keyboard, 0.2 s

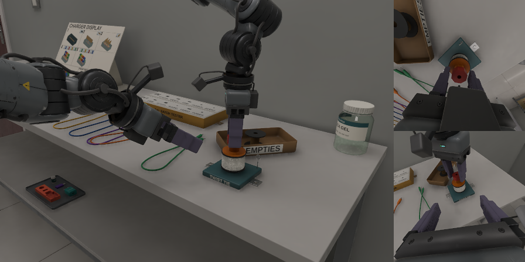R -30 252 605, 69 56 47, 56 0 -83, 94. L 93 290 690, 0 100 0, -4 0 -100, 45. Base. Camera 1337, 1 37 93, 100 -2 0

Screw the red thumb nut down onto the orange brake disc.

L> x40
